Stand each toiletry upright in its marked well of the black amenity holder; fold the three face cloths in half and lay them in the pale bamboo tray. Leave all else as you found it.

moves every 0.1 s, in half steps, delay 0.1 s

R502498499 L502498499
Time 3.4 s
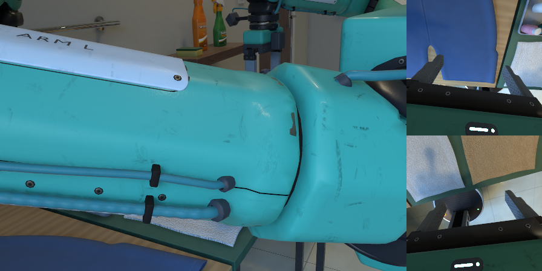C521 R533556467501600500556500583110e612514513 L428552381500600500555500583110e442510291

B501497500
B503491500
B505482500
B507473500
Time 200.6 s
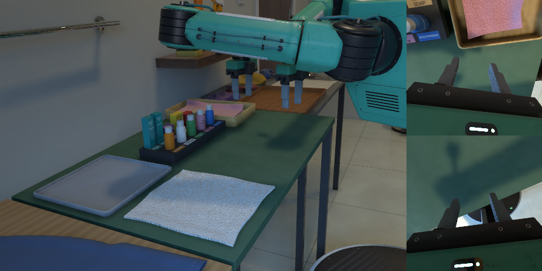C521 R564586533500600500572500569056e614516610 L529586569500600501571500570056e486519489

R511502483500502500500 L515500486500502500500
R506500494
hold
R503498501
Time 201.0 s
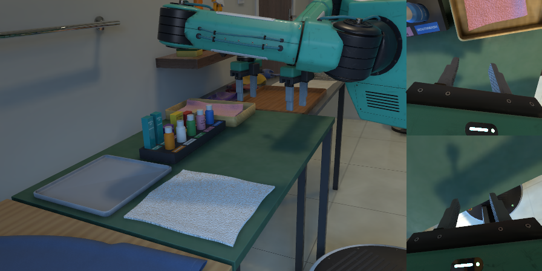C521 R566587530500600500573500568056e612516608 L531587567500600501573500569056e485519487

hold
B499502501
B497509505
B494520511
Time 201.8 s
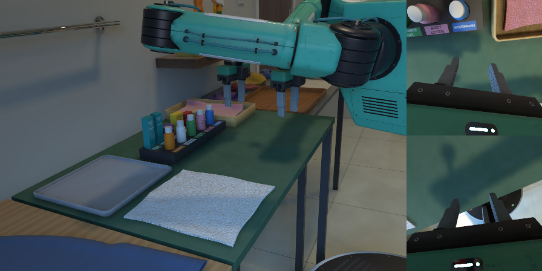C521 R554587513500600500569500572056e598516596 L517587547500600500568500573056e478519469

B481558535
B480561537
B479562537
B479562537
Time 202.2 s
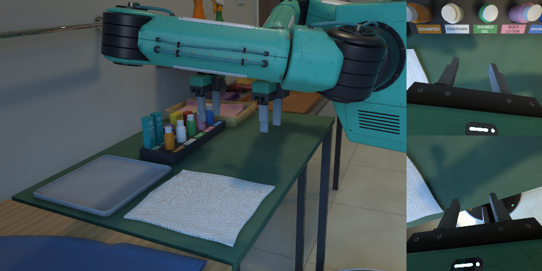C521 R537587480500600500561500579056e573515569 L496587510500600501560500580056e466519429

B480561537
B482556534
B484551531
L505498504 B486544527
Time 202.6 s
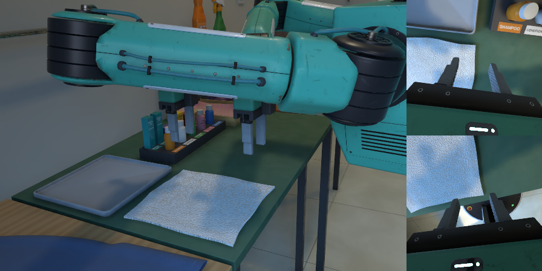C521 R523587446500600500552500585056e549515538 L480587472500600501551499586056e459519388

L505498504 B488536521
B491526516
B495516510
hold
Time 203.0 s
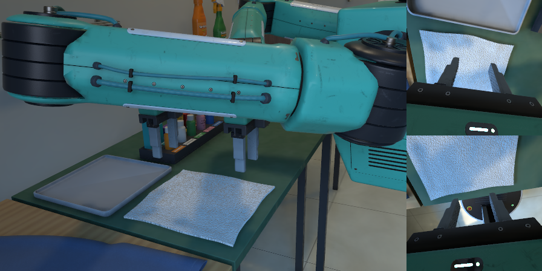C521 R518587427500600500547500588056e536516518 L473587450500600501546499589056e456519362

hold
hold
hold
hold
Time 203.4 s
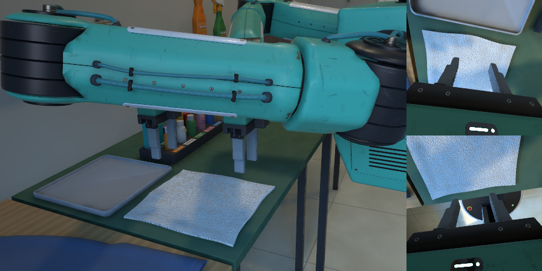C521 R517587427500600500547500588056e535516516 L473587450500600500546500589056e456519359

hold
hold
R503500501 L503500501
R502506499 L502506499
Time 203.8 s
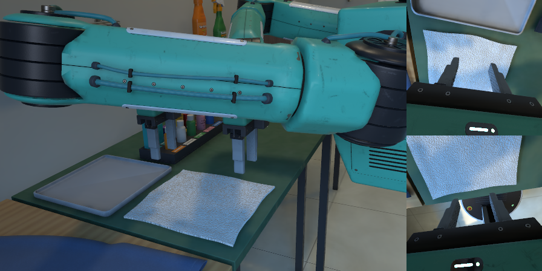C521 R517587426500600500547500588056e535516516 L472587449500600501546500589056e456519359

R499514498 L501514497
R496528498 L498526497
R495540496 L496538498
R494546494 L496546498
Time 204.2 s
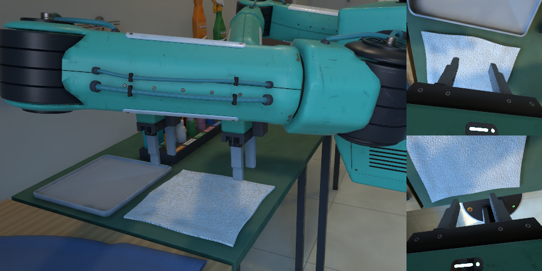C521 R516592426500600500547500588056e534518515 L472592449500600500546500589056e456521359

R492550496 L497550495
R492548496 L497546495
R496542498 L501542497e498518504
R502536499 L502536499e499512510
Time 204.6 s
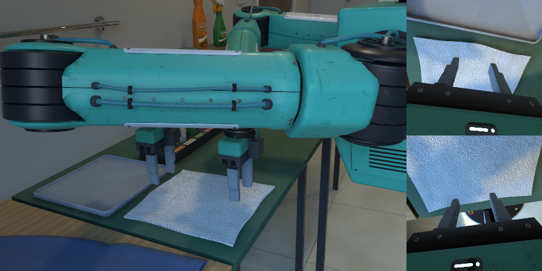C521 R514603425500600500547500588056e532524513 L470602448500600500545500589056e455527359

R502530499 L503530501e499512510
R501524502 L503522501500500500500e499514506
R503518501 L502518499
R503512501 L502512499
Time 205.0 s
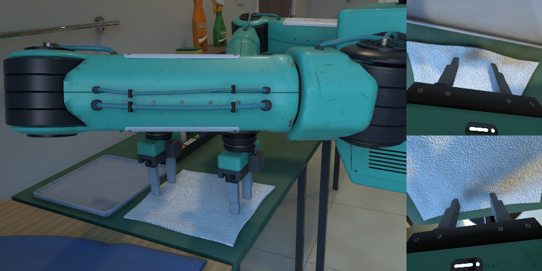C521 R514609425500600500547500589056e531528512 L471609448500600500546500589056e455529360

R502508499 L503508501
R503506501 L503506501
R503504501
L503502501
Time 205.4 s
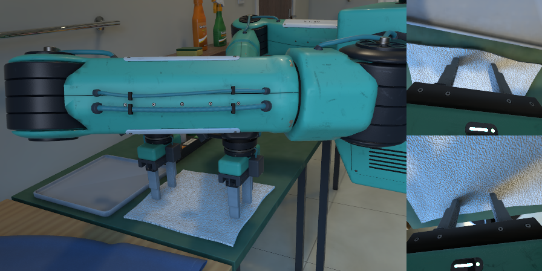C521 R514611424500600500547500589056e531530512 L471611447500600500546500589056e455530360

hold
hold
R503502501500500500497 L503502501500500500497
hold
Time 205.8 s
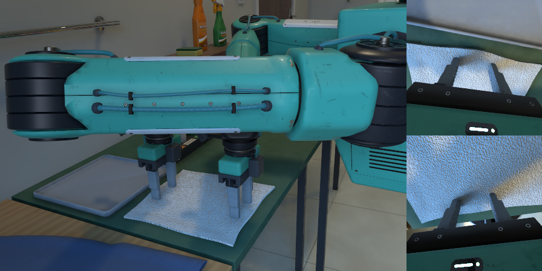C521 R514611424500600500547500589056e531530512 L471611447500600500546500589056e455530360

L503502501500500500497
R503502501500500500497
L503502501499500498497
R503502501500500500497
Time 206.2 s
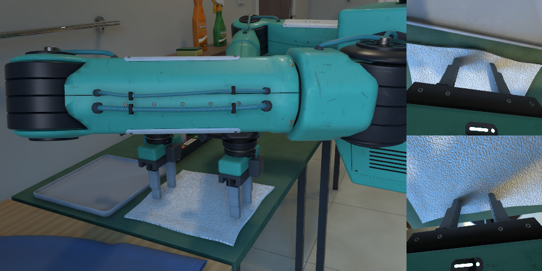C521 R514611424500600500547500589052e531530512 L471611448500600500546500589050e455530360

L502502499500500500497
R503502501500500500497
L502502499500500500497
R503502501500500500497
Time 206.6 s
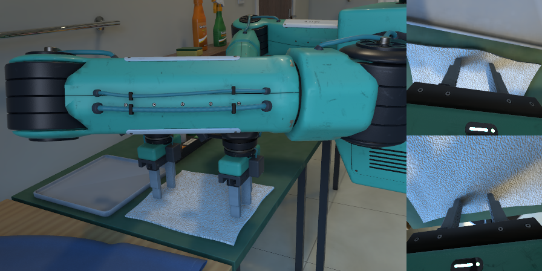C521 R514611424500600500547500589047e531530512 L471611447500600500546500589046e455530360

L503502501500500500497
R503502501500500500497
L501502502500500500497
R503502501500500500497
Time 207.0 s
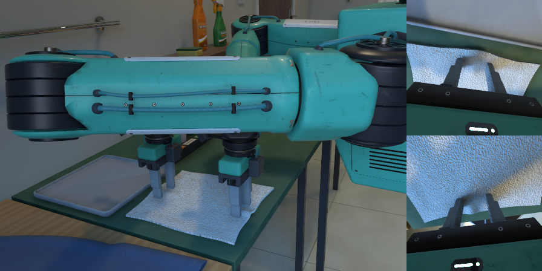C521 R514611424500600500547500589043e531530512 L471611448500600500546500589041e455530360

L502502499500500500497
R501502502500500500497
L502502499500500500497
R503502501500500500497
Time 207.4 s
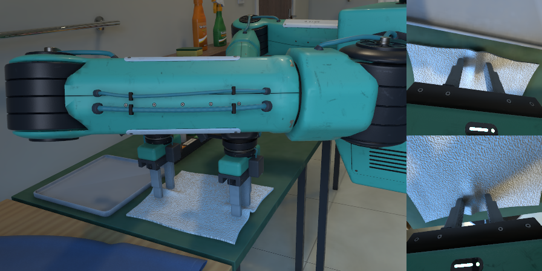C521 R514611424500600500546500589039e531530512 L471611447500600500546500589037e455531360

L503502501500500500497
R503502501500500500497
L503502501500500500497
R503502501500500500497
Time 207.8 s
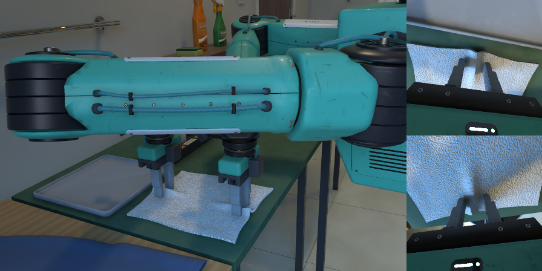C521 R514611424500600500547500589035e531530512 L471611447500600500546500589033e455531360

L503502501500500500497
R503502501500500500497
L500502500500500500497
R503502501500500500497
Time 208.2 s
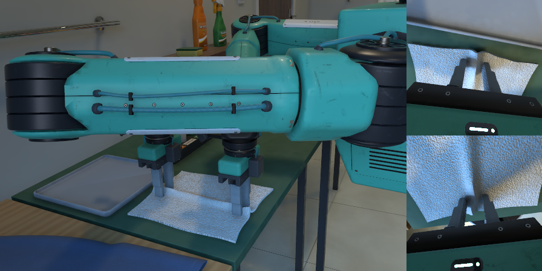C521 R514611424500600500547500589030e531530512 L471611448500600500546500589028e455531360

L503502501500500500497
R503502501500500500497
L503502501500500500497
R504502502500500500497
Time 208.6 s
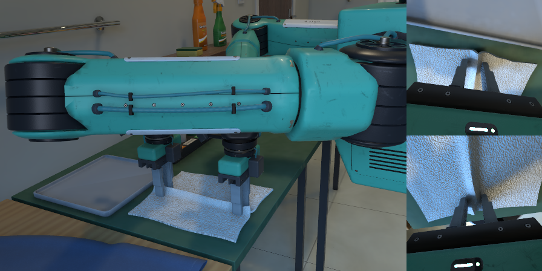C521 R514611424500600500547500588026e531530512 L471611448500600500546500589024e455531360

L502502499500500500497
R503502501500500500497
L501502502498500501497
R503502501500500500497
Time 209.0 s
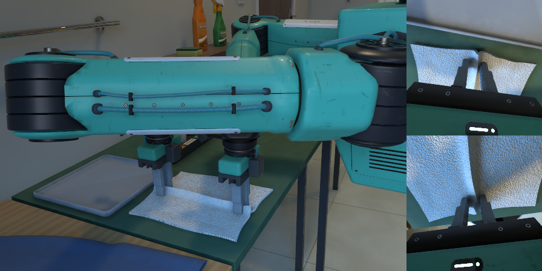C521 R514611424500600500547500589022e531530512 L471611447500600500546500589020e455531360

L502502499500500500497
R503502501500500500497
L502502499500500500497
R504502502500500500497
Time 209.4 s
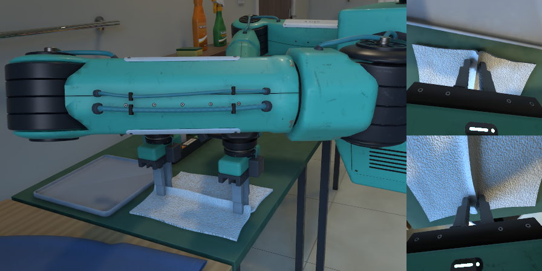C521 R514611424500600500547500588018e531530512 L471611448500600500546500589015e455531360

L501502502500500500497
R503502501500500500497
L502502499500500500497
R503502501500500500497
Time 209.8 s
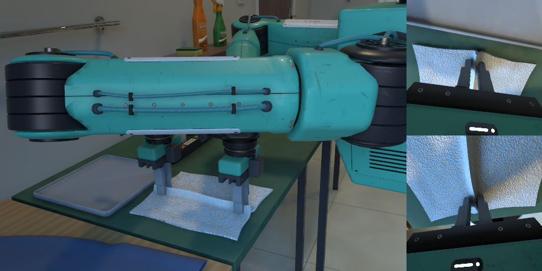C521 R514611424499600500547500588014e531530512 L471611448500600500546500589011e455531360

L502502499500500500497
R504502502500500500497
hold
R503502501499500498497
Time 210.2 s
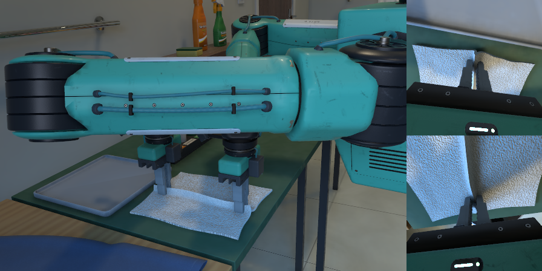C521 R514611424499600500547500588009e531530512 L471611448500600500546500589008e455531360

hold
L500502500498500501497
hold
hold
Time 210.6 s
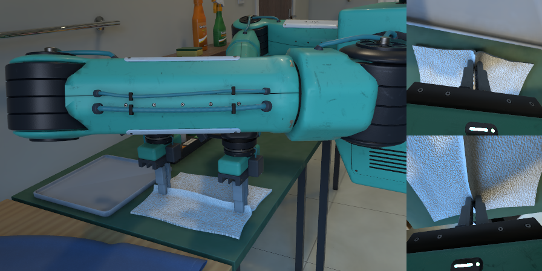C521 R514611424500600499547500588006e531530512 L471611448500600500546500589005e455531360

R503498501500500500504 L502498499
R503492501 L502492499500500500497
R504480502 L500480500
R504468499 L502468499
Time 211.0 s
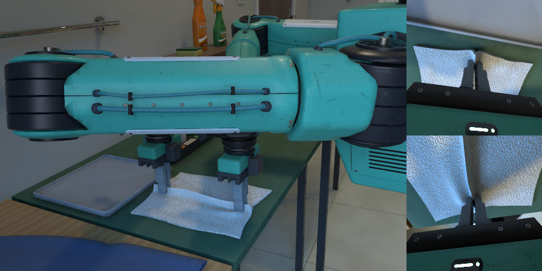C521 R514610425500600500547500588005e531530512 L471610448500600500546500589004e455530360

R504458499501498502500 L503456501500500500504
R503452501 L503450501
R503448501 L503446501
R504446499 L503448501e503470498
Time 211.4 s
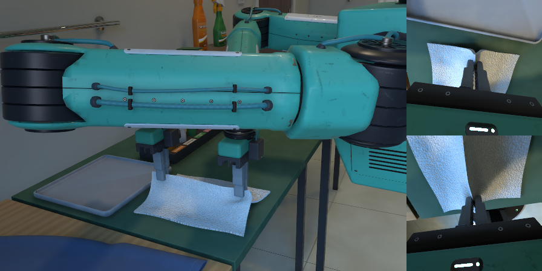C521 R514601425499600500546500589005e532525513 L471600447500600500546500589005e455527359

R503446501 L501446502
R503446501 L503444501
R502446499502500499500 L503446501
R502446499 L501446502
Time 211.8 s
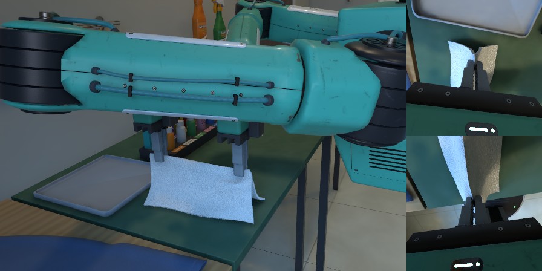C521 R514589425499600500546500589005e533519514 L471589447500600500546500589005e456521358

R503448501 L500444500500498500500
R503446501e509470503 L502446499
R503446501e509470503 L503446501
R503450501e507476500 L503450501
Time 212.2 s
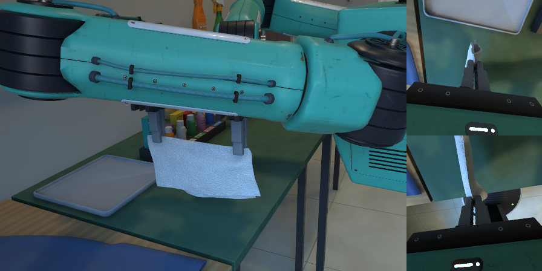C521 R514577424500600501546500589005e535512514 L471577447501600500545500589005e457516356

R502458499e506482501 L501456502
R502466499 L501466502
R504476499 L503476501
R504486499 L503484501
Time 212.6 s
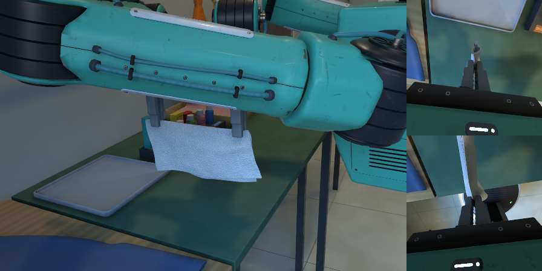C521 R514569424500600501546500589005e536507514 L471569447501600500545500589005e458512356

R503492501
hold
hold
hold
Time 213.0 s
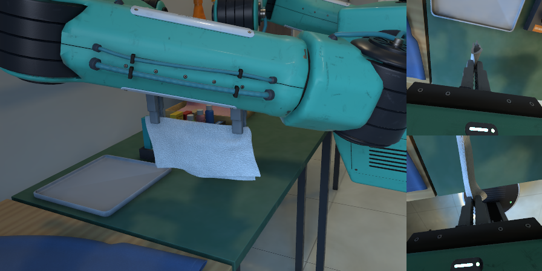C521 R514568424500600501546500589005e537506514 L471567448501600500545500589005e458511356

hold
hold
R503500498 L502498499
hold
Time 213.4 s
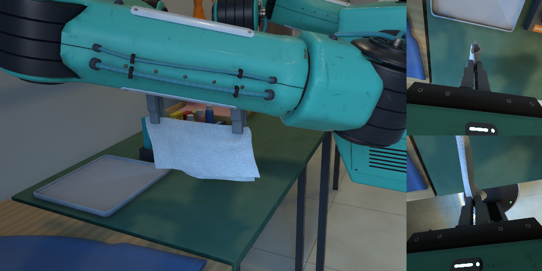C521 R514568424500600501546500589005e537506514 L471567447501600500545500589005e458511356

hold
R503498501
hold
hold
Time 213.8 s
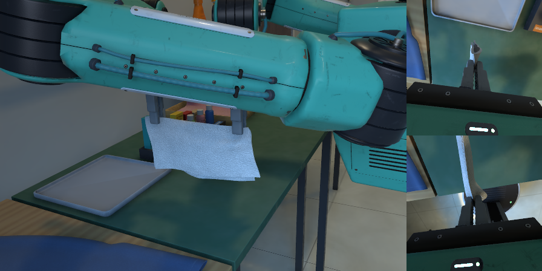C521 R514568424500600501546500589005e537506513 L470567447501600500545500589005e458511356

hold
hold
hold
B501496498
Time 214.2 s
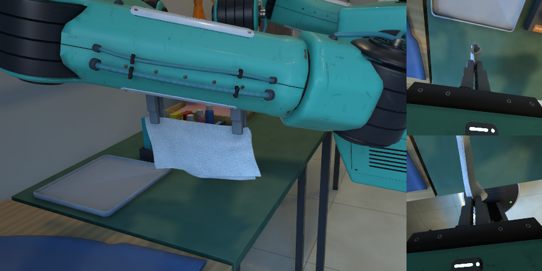C521 R514568424500600501546500589005e537506513 L470567447501600500545500589005e458511356

B504488493
B507477487
B509467481
B511458476
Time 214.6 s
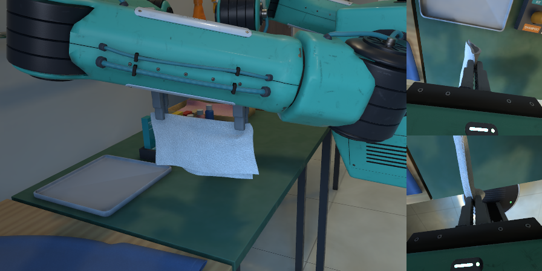C521 R516568433500600501549499587005e541506520 L473567458501600501548499588005e458511364

B513450471
B515444468
B516440466
B516437463
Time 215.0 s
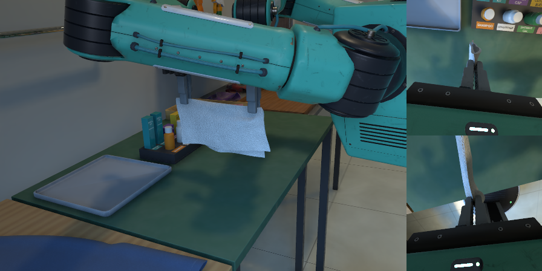C521 R527568463500600501556500583005e557506546 L486567492501600500555500583005e462511397

B516435462
B516436463
B516439465
B515443467
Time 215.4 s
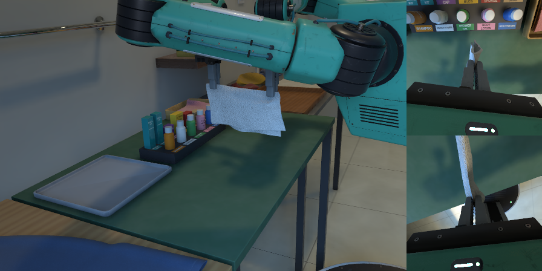C521 R544568499500600500565500576005e582506577 L506567532501600500564500577005e472511440

B513450471
B511458475
B510466480
B507475486
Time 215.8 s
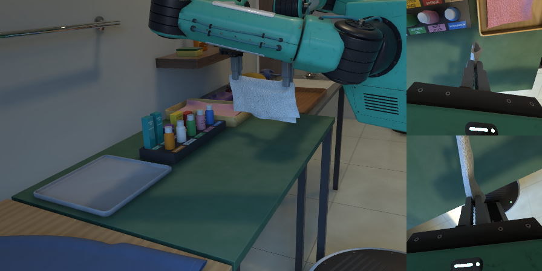C521 R558568524500600500571500570005e605506600 L524567560500600500571500571005e482511473

B504486492
hold
hold
hold
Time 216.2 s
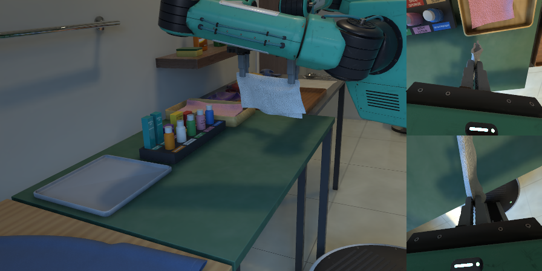C521 R562568530500600500573500568005e613506607 L529567566500600500572500569005e487511484

hold
hold
hold
hold
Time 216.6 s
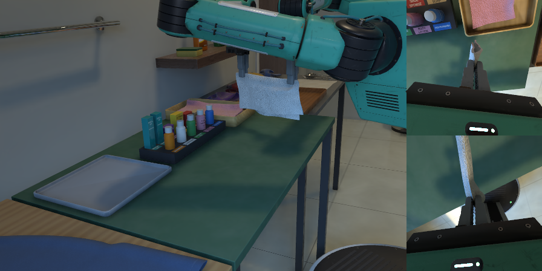C521 R562568530500600501573500568005e613506607 L529567566501600500572500569005e486511484

hold
hold
hold
hold
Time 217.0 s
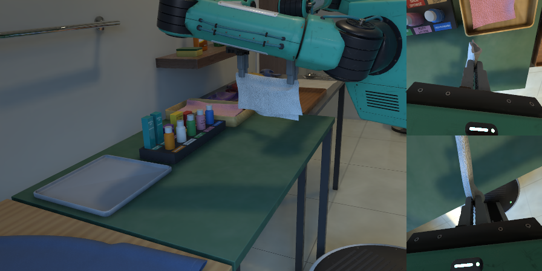C521 R562568530500600501573499569005e613506607 L528567566501600500572500569005e486511484

hold
hold
hold
hold
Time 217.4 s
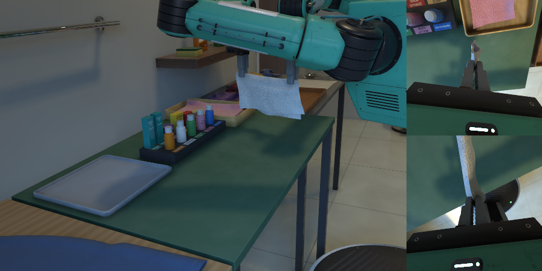C521 R562568530500600501573500569005e613506607 L528567566501600500572500569005e486511484

hold
hold
hold
hold
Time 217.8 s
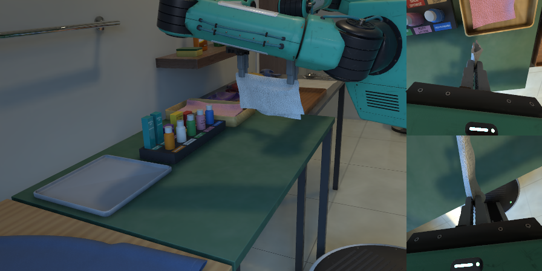C521 R562568530500600501573500569005e613506607 L528567566501600500572500569005e486511484

hold
hold
hold
hold
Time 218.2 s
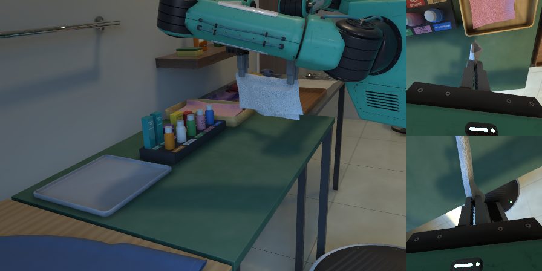C521 R562568530500600501573500569005e613506607 L528567566501600500572500569005e486511484

hold
hold
hold
hold
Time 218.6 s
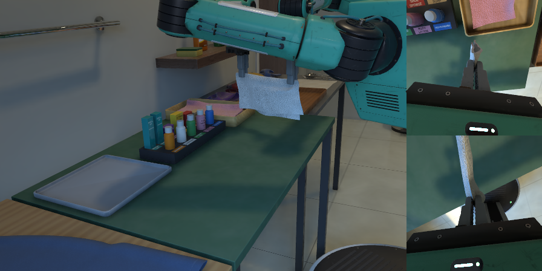C521 R562568530500600501573500569005e613506607 L528567566501600500572500569005e486511484

hold
hold
hold
hold
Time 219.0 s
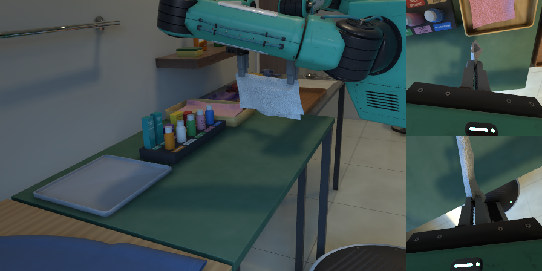C521 R562568530500600501573500569005e613506607 L528567566501600500572500569005e486511484

hold
hold
R499498503 L499498503
R497498507500498500500 L494498506
